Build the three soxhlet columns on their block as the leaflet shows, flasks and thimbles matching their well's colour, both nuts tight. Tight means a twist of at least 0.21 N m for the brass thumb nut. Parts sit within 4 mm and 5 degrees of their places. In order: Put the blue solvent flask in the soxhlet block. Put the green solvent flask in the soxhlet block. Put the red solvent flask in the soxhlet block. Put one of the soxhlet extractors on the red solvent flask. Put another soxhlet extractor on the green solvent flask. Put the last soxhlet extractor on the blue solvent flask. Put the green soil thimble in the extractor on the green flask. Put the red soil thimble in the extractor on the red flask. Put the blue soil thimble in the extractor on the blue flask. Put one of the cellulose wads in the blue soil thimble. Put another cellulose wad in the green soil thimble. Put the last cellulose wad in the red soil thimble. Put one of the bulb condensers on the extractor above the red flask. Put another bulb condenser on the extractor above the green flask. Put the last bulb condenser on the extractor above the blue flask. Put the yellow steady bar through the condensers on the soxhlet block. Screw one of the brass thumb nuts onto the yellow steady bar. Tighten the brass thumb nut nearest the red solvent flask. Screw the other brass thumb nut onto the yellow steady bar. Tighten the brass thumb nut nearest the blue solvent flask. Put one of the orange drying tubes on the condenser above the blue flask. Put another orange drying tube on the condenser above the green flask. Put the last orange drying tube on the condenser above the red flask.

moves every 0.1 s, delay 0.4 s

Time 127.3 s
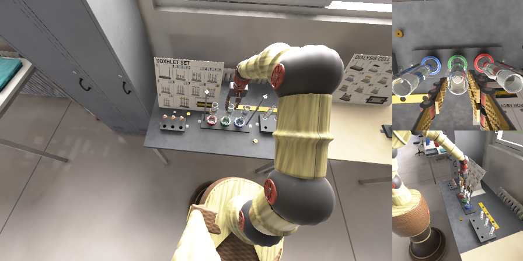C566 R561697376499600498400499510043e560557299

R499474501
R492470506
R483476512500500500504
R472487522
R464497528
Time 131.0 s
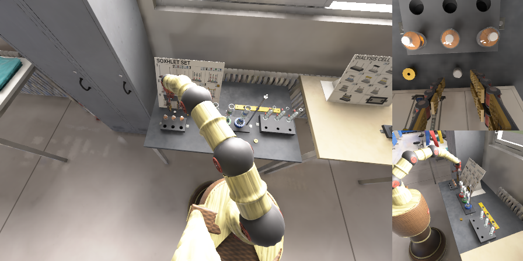C566 R468742401500600499400500510047e510613324

R501497499500500500479
hold
hold
hold
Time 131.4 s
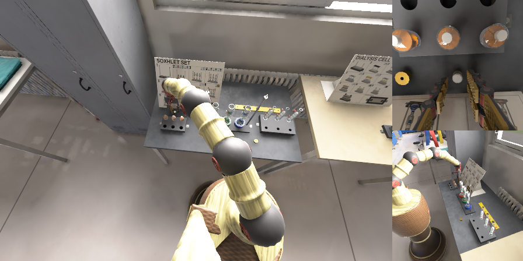C566 R468747401500600500400500510036e509616324

hold
hold
hold
hold
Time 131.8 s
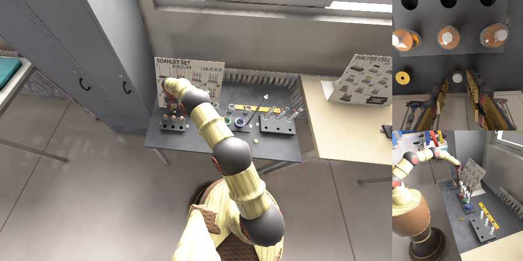C566 R468747401500600499400500510034e509617325

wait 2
R504486500
R509473501
R519462505
R530461507500500500500
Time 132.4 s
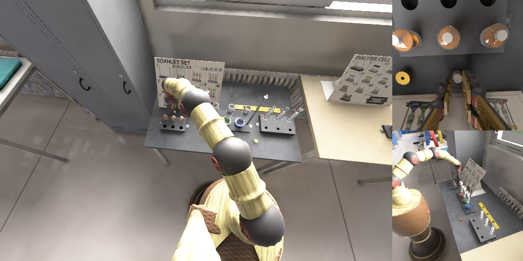C566 R468747401500600499400500510019e509617325

R536460510
R538461510
R538462509
R538462508
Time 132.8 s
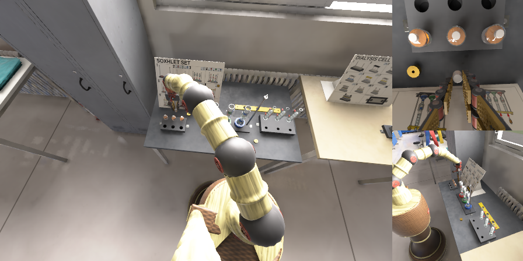C566 R472738402500600500400500510019e512609324

R538461506
R539461504
R540461501
R540461498
